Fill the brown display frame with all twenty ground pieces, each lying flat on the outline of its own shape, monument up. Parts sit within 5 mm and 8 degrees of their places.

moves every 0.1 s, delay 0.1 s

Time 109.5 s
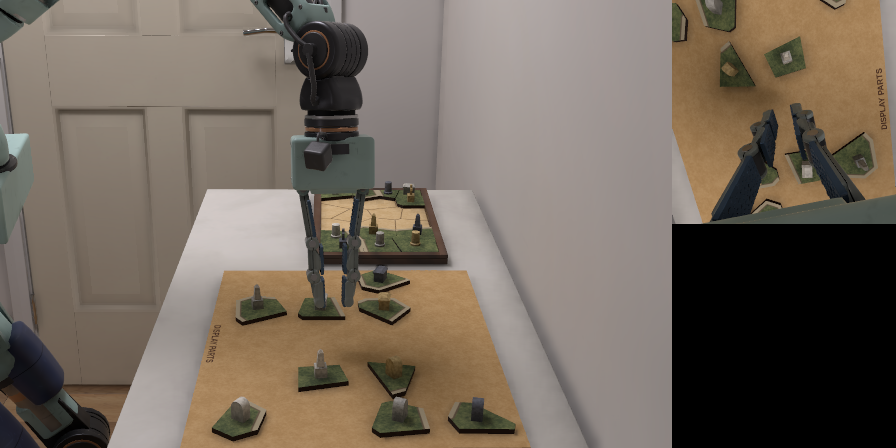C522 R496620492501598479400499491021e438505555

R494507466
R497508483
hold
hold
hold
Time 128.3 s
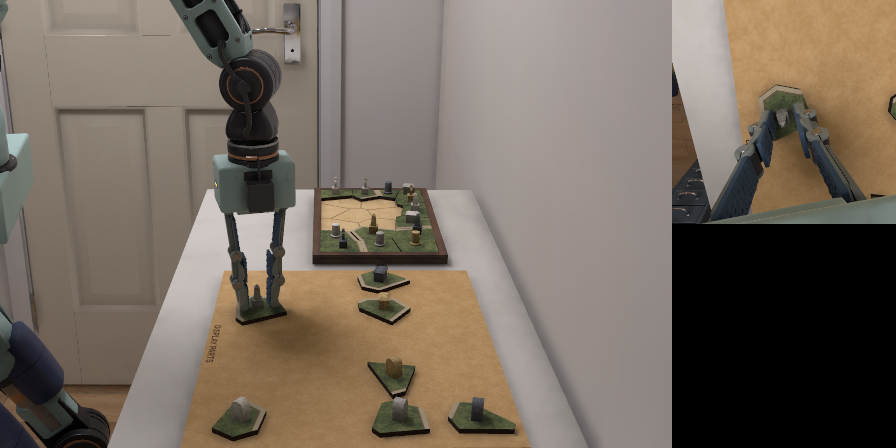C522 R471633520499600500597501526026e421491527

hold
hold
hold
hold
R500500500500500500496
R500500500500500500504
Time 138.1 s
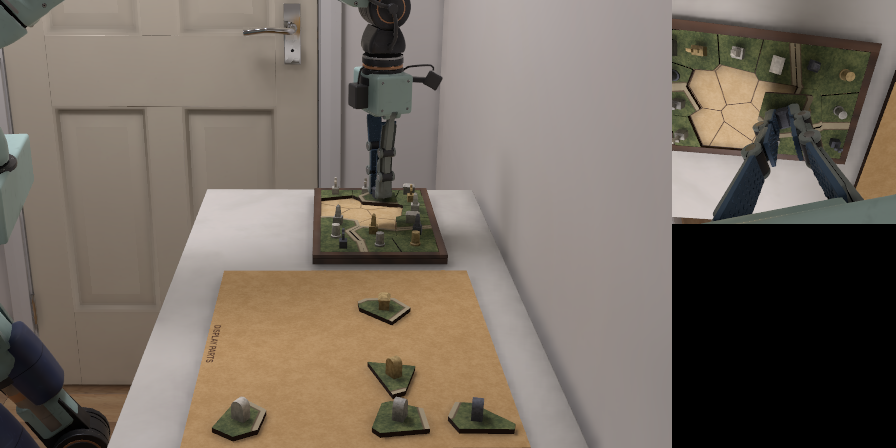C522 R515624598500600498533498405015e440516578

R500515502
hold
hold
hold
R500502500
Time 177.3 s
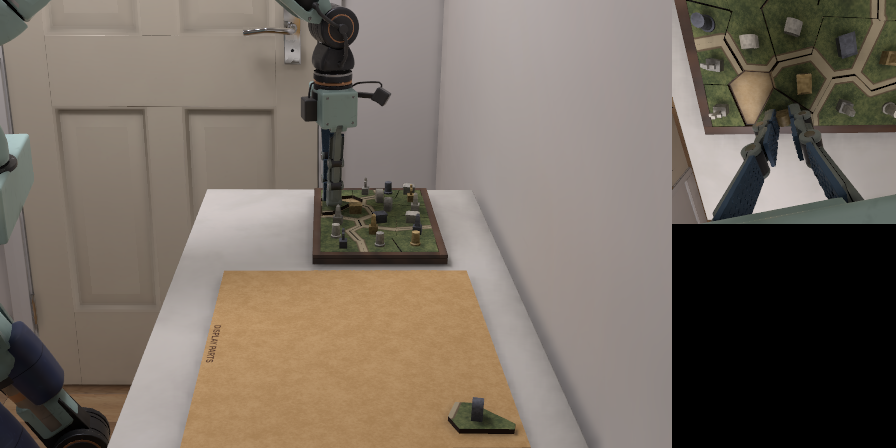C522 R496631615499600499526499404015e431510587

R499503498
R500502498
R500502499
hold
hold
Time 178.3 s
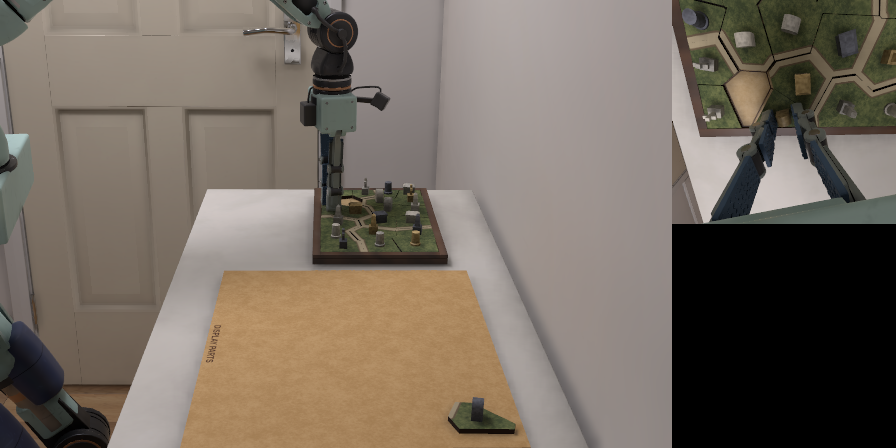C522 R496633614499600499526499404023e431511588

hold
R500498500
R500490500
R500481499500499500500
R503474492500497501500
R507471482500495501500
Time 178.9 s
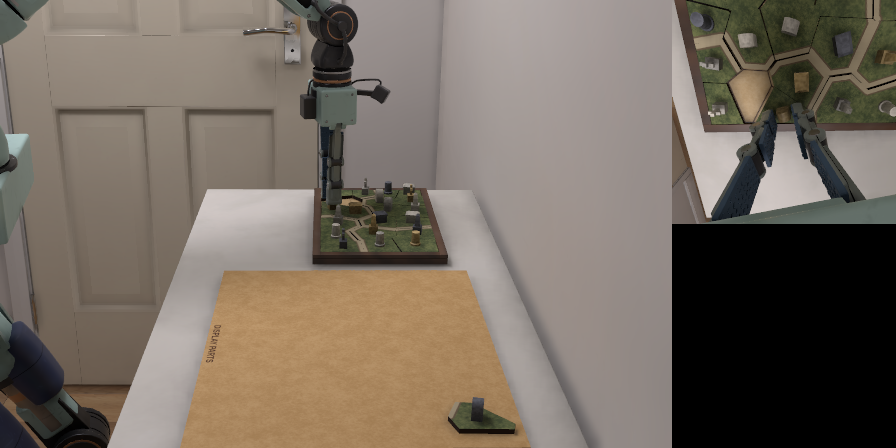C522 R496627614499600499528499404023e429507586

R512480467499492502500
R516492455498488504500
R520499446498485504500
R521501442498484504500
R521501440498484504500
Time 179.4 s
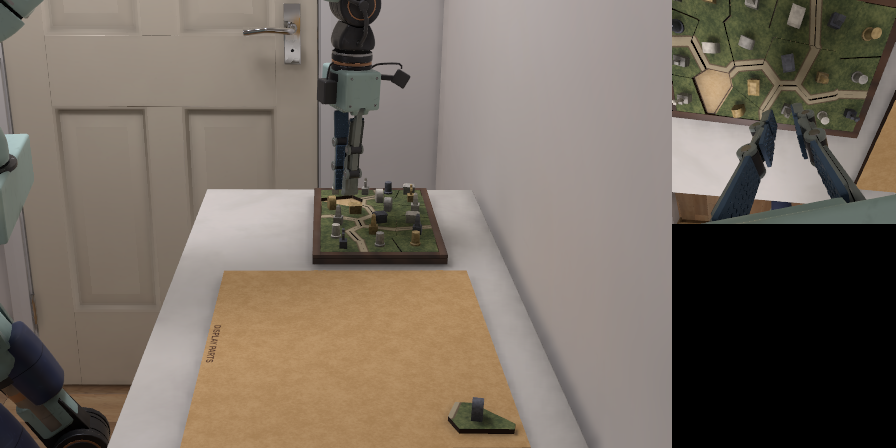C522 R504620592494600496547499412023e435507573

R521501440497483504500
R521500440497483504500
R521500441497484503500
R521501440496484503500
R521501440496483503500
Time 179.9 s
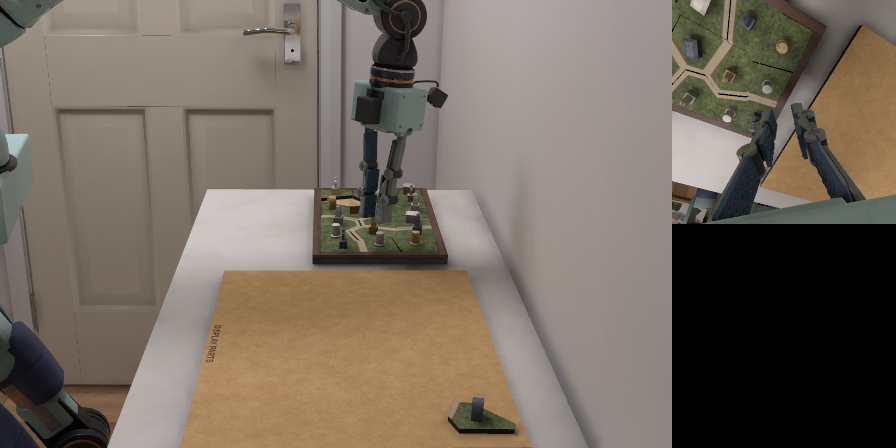C522 R515620560489599489571500430023e444514559

R521500442496483502500
R520500441496484502500
R520500440496484502500
R521501440495483502500
R520501442495483501500
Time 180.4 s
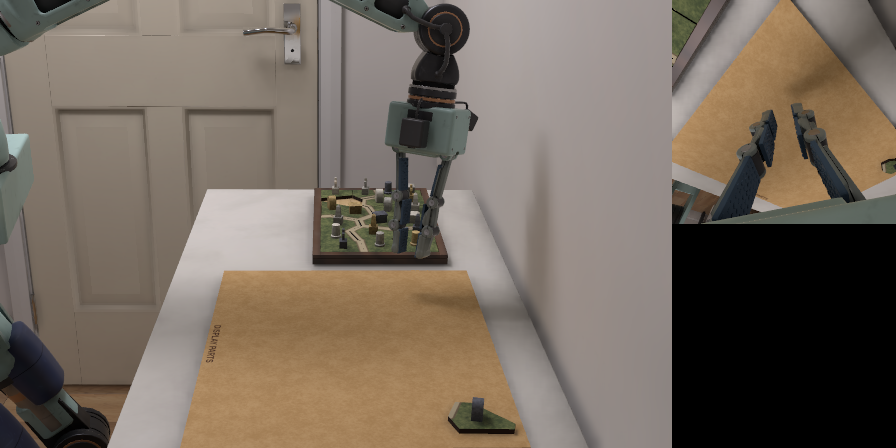C522 R526620527488597479589501455023e451526546

R520500443495484501500
R517500449496486500500
R513501460497489500500
R509501475497493500500
R505502487498496500500
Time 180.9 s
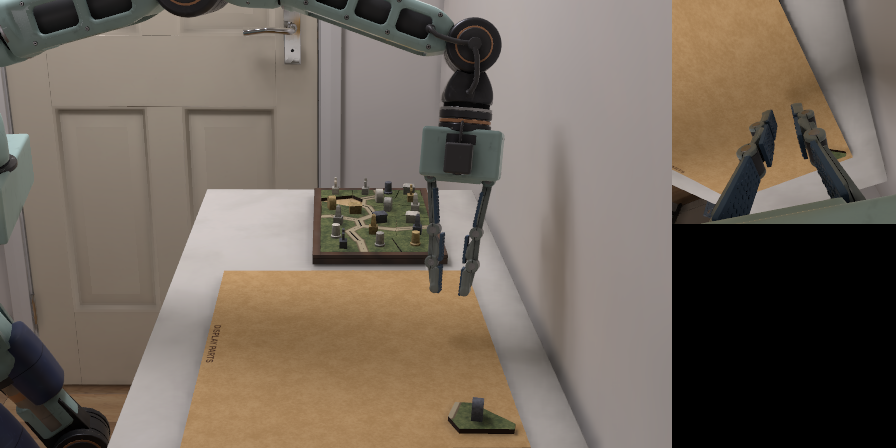C522 R534621501492595471598501479023e455537535

R502502495499498499500
hold
hold
hold
B500498500
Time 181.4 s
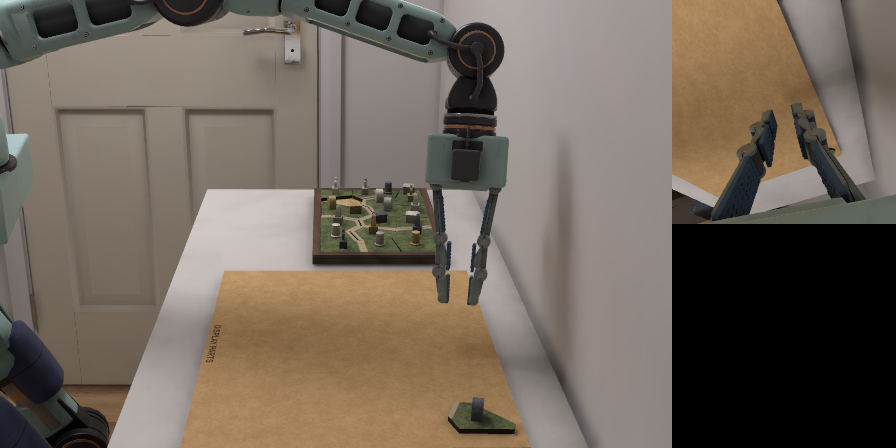C522 R535621499494595469598500482023e454537535

B499494500
B498489500
B497483500
B496477500
B495472500
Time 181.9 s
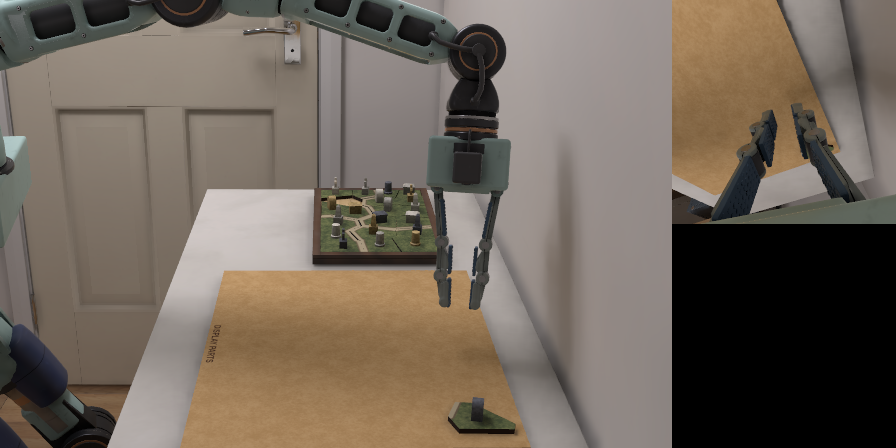C522 R535621495494595469598500481023e455537531

B495468500
B494466500
B494465500
B494464501
B494465501
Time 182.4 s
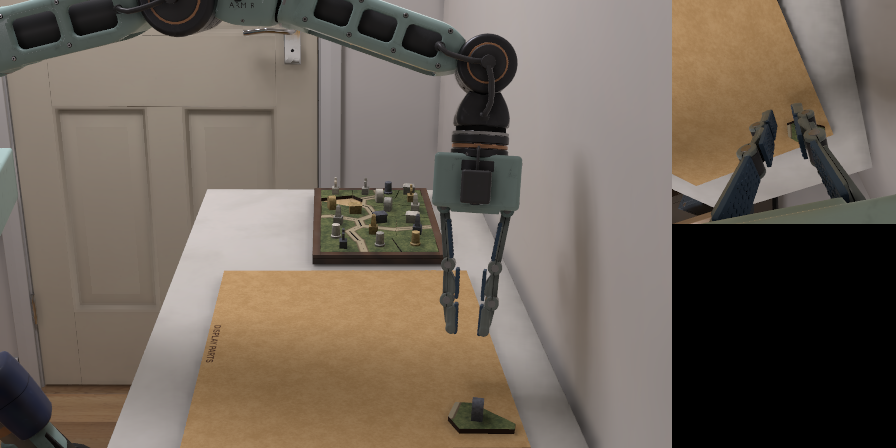C522 R535621476494595469598500481023e455537510

B494466500
B495469500
B496473500
B496478500
R500500500 B497483500
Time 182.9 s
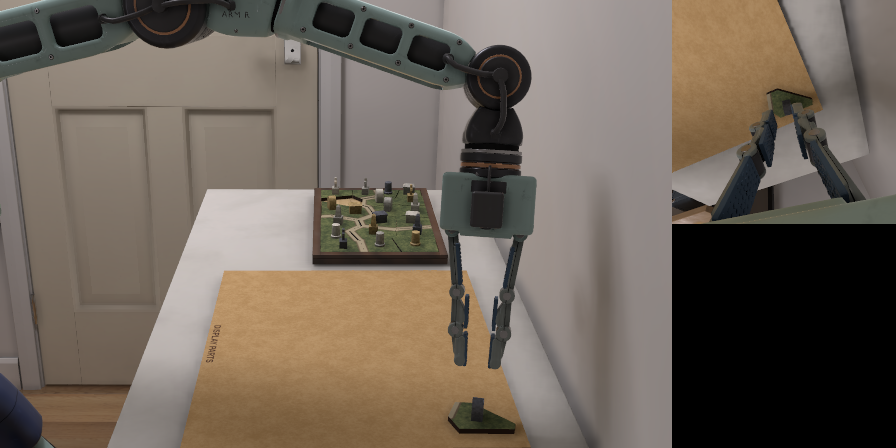C522 R535621459494595469598500482023e455537493

B498489500
B499494500
hold
hold
hold
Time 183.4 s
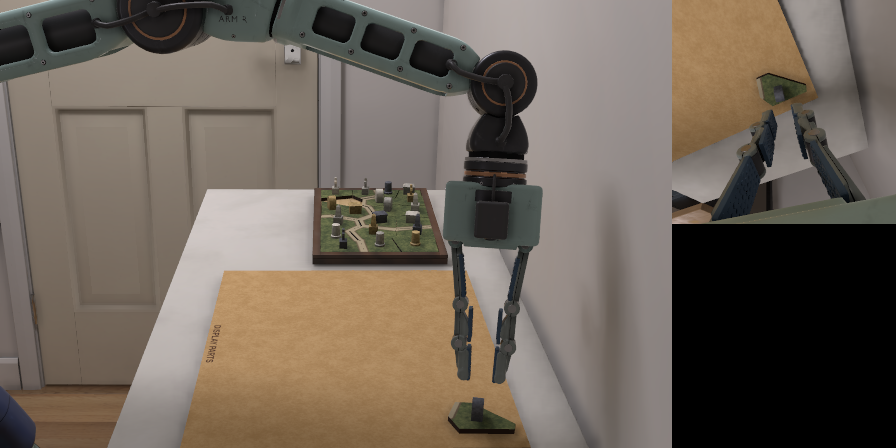C522 R535621454494595469598500482023e455537490

hold
R500512501
R499524502
R499527501
R500522500
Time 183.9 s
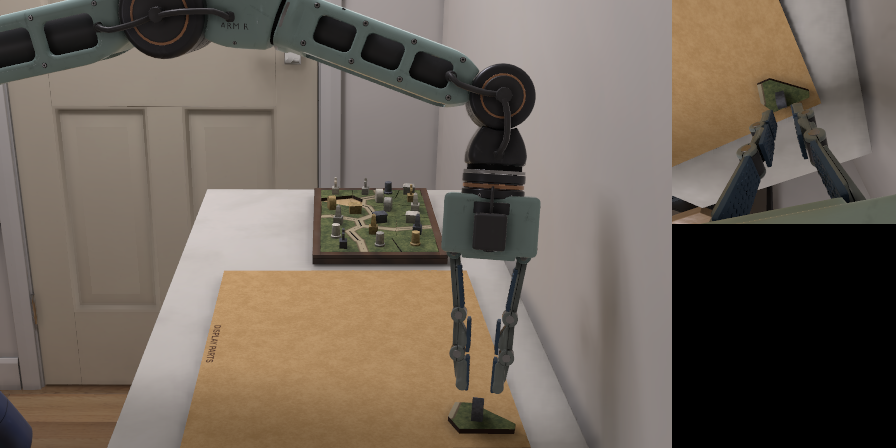C522 R535626455494595469598500482023e455539491

R500513500
hold
hold
hold
R500500500500500500486
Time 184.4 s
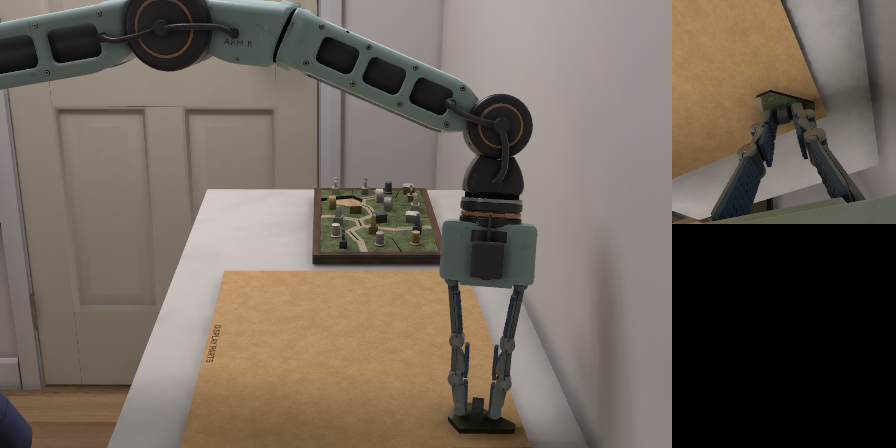C522 R535632455494595469598500482023e456541490

hold
hold
hold
hold
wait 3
R500489503500502500500
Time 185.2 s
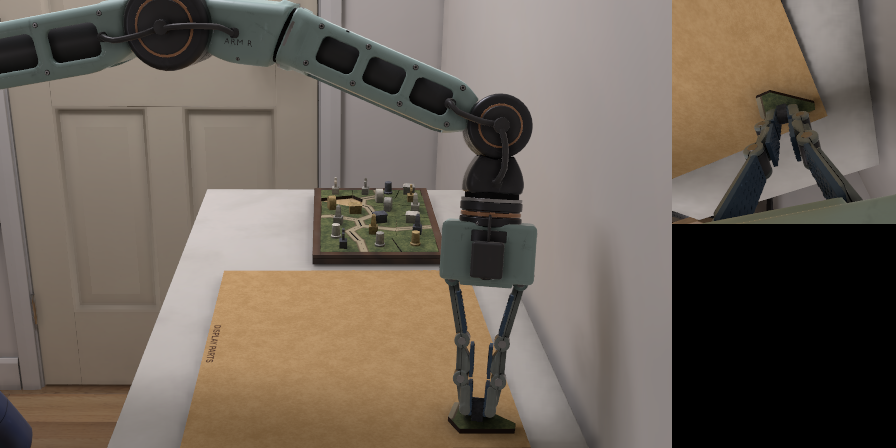C522 R535632455494595469598500482011e456541491

R498478509500504500500
R495470522500510501500
R491470537500518501500
R488481552500525501500
R485493561501529501500
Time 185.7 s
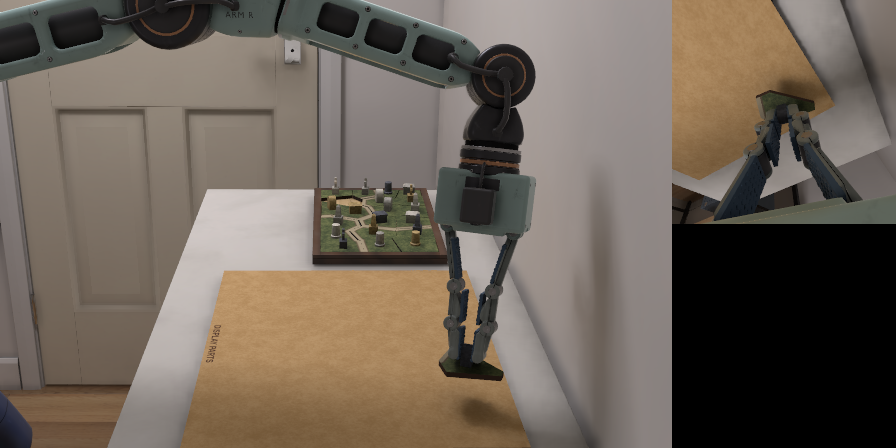C522 R533620467488595471592500462011e455537495

R484501564501531501500
R483501565501532501500
R484500566501532501500
R484500565501531501500
R484501565500532501500
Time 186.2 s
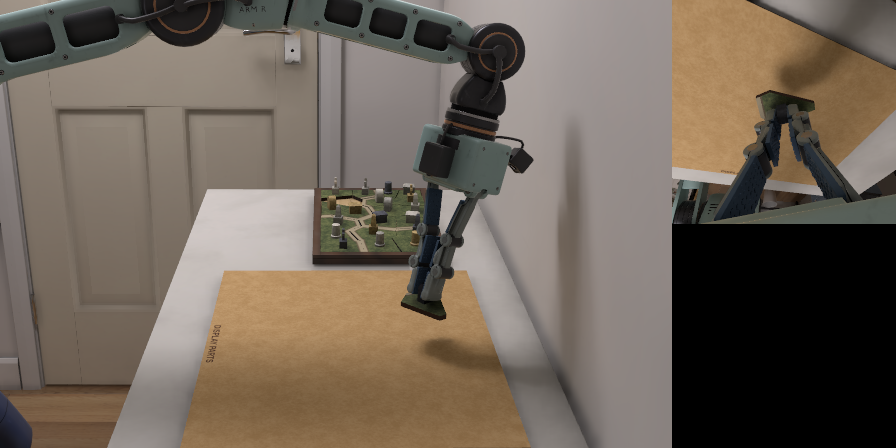C522 R524619505473595484552500414011e456539511

R485500565500532500500
R486500565501532500500
R486500565501533500500
R486500565501533500500
R487499564501532500500
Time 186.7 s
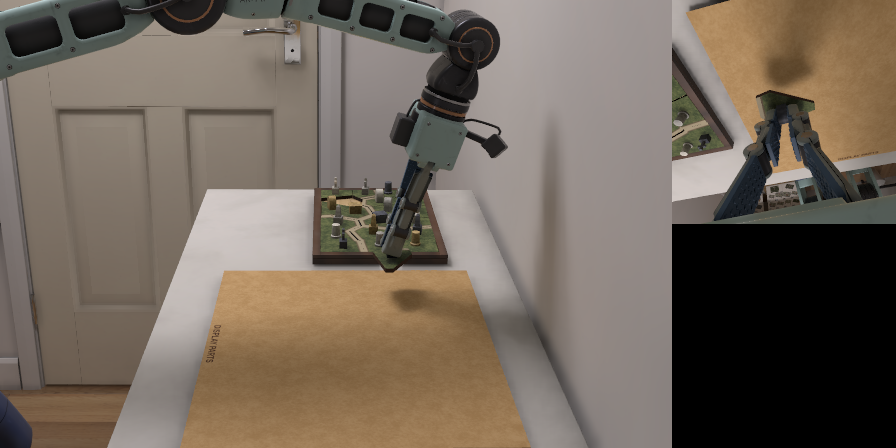C522 R516620540469595501495500400011e453536522

R488499565501532500500
R488500565500532500500
R488500565500532501500
R489500564500532500500
R490500565500532500500
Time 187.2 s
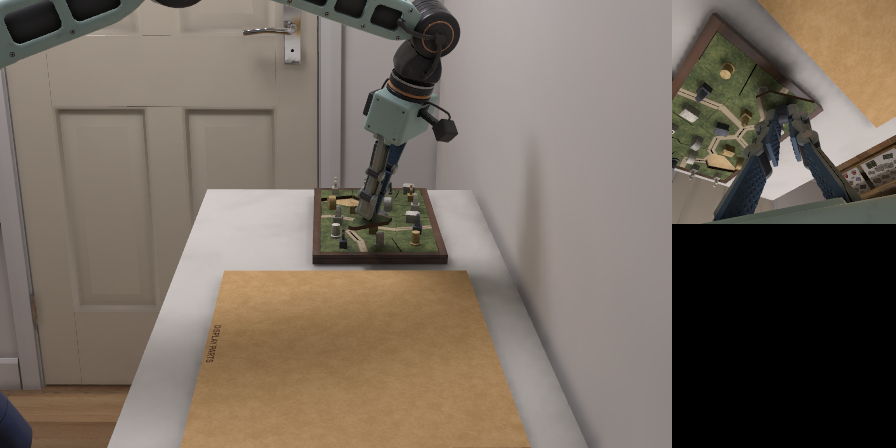C522 R510620572474595516444499417011e448531532

R489499564500531500500
R490499565501532500500
R490499565501532500500
R490500563500531500500
R491502557500528500500
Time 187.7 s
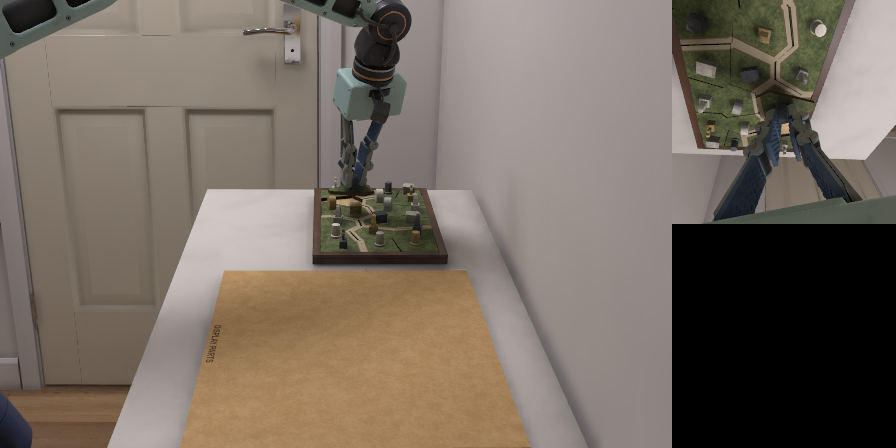C522 R504620610489595528405499468011e438528550

R493508544500521500500
R496515529500514500500
R499521515500508500500
R500522504
R500515500
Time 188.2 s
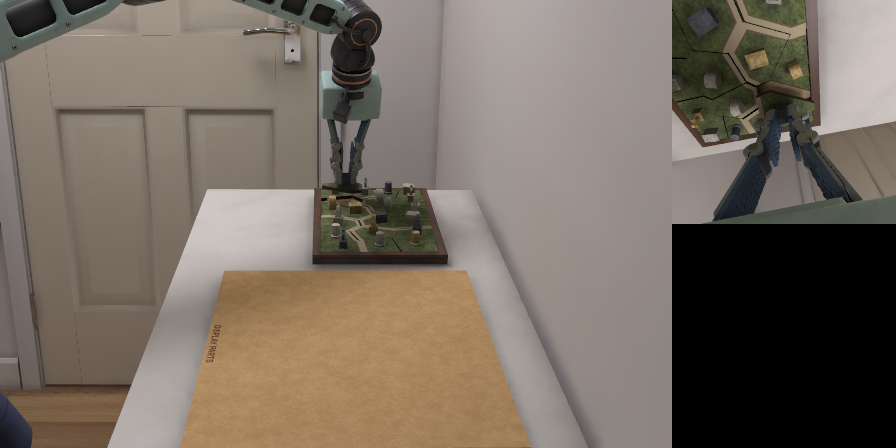C522 R502628624496596529400499491011e435535558

hold
hold
hold
R500502499
R500505500
R500508500
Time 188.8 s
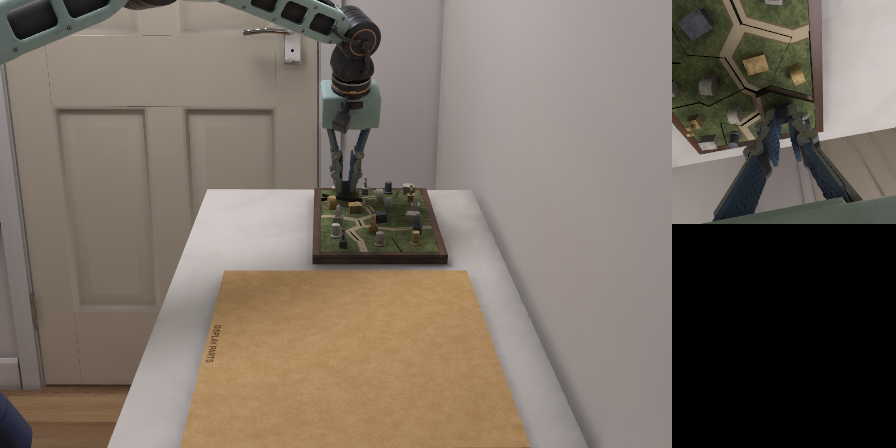C522 R502630624496596529400499490011e435536558

R500508500
R500505500
R500502500
hold
hold
R500500500500500500510
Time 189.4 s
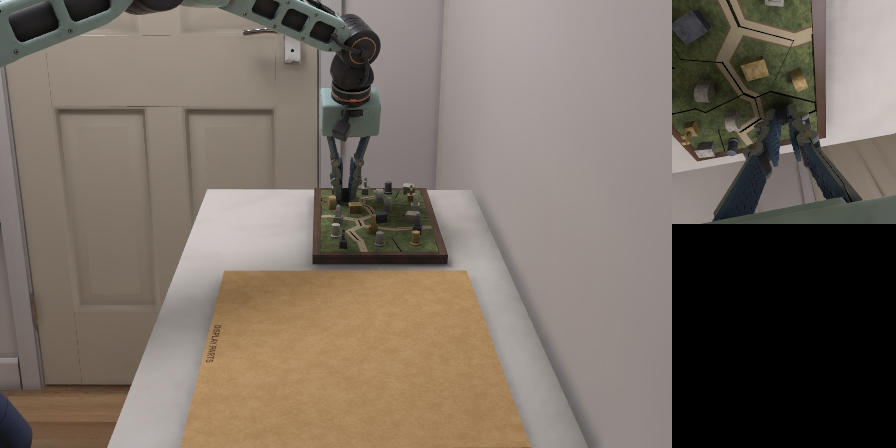C522 R502632624496596529400499490011e435537558

R500500500500500500507
hold
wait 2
R500499500
R500494500
R500485500
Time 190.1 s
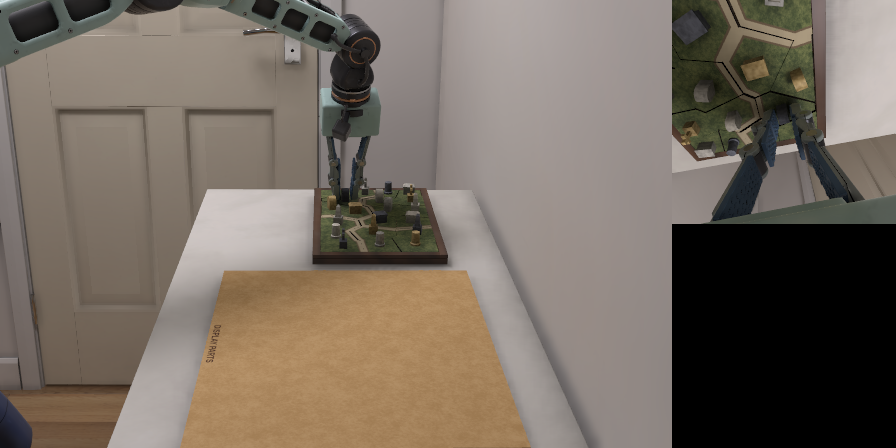C522 R502632624496596529400499490019e435536558

R500475499
R500467499
R500470500
R499485500
hold
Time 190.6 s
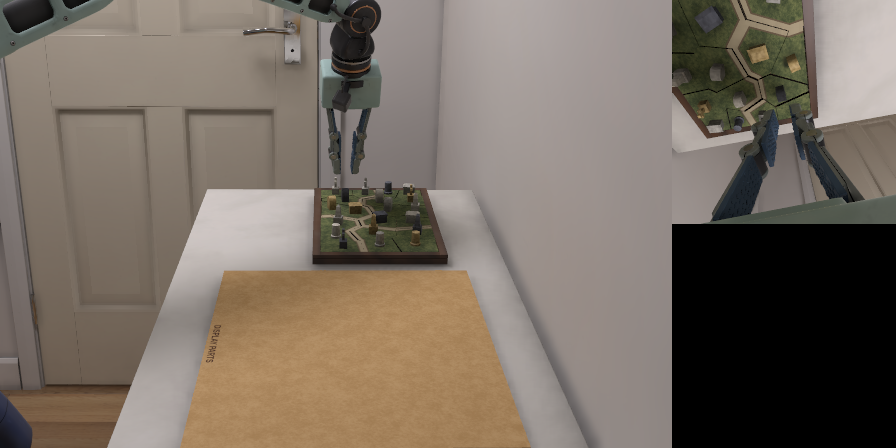C522 R502618624497596529400499491019e433530557

R500501501
hold
R500500500
R501498499500497500540
R502496497499492500540
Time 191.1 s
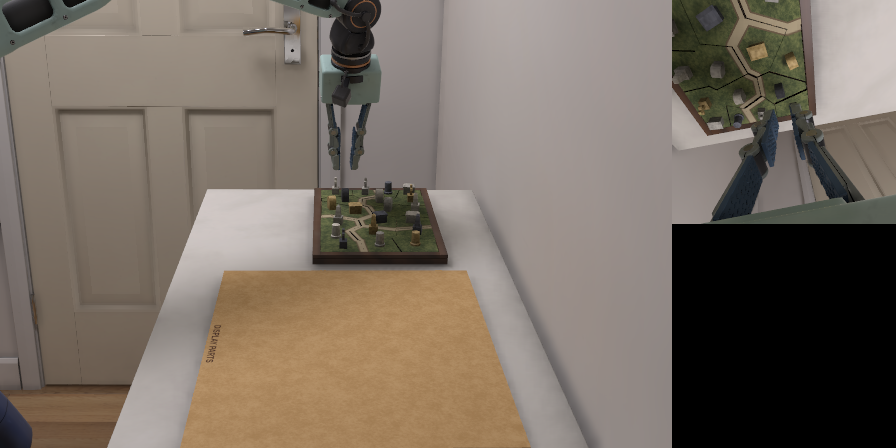C522 R502618624496596529401499490019e434530557

R498493494496483499540
R490488491494472497540
R484483489492463496540
R483481487491459494540
R489481486492456493540
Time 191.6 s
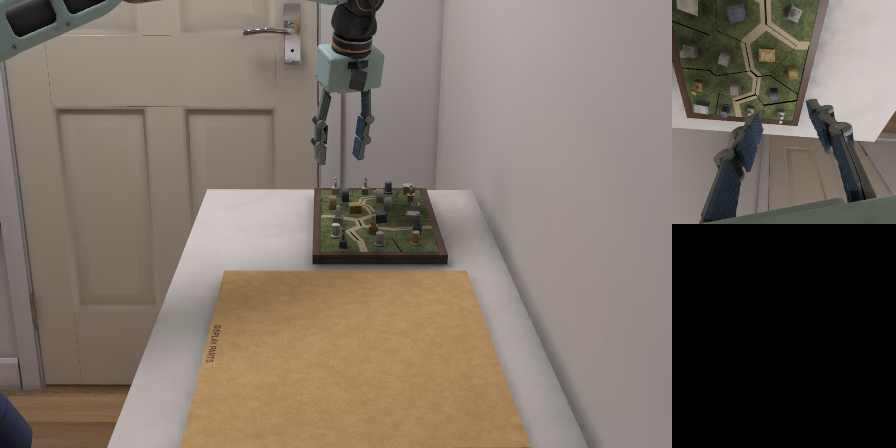C522 R498612620490598516416500446074e434532558

R497479485493456492540
R508479485494455490540
R517480485495455489529
R525481485497457489500
R531482484499460490500
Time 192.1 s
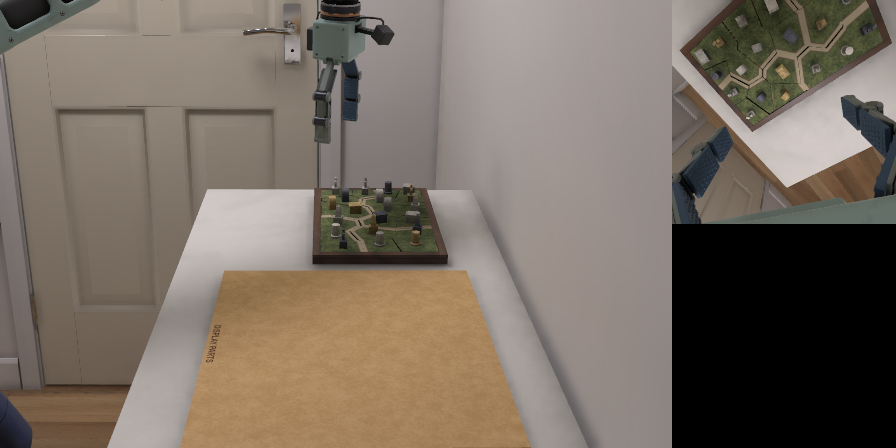C522 R501601612501600500484500401138e431526557

R528485487500468492500
R519491492501479495500
R511495496501488497500
hold
hold
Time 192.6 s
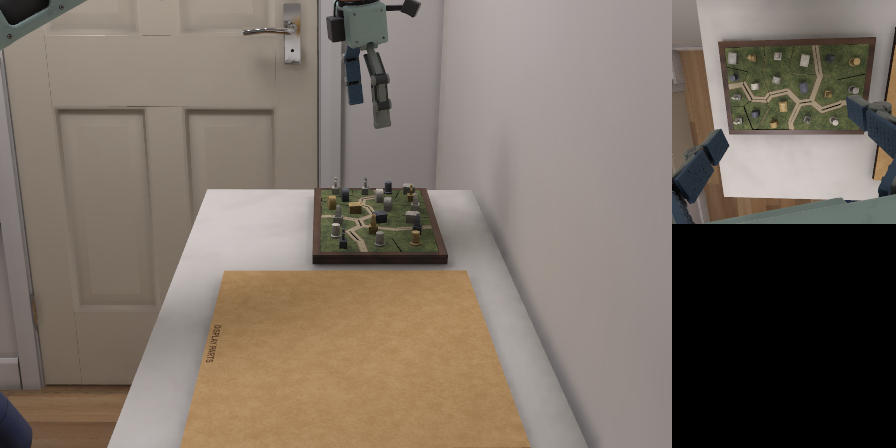C522 R511595607511599504528501404138e433523553

hold
hold
hold
hold
hold
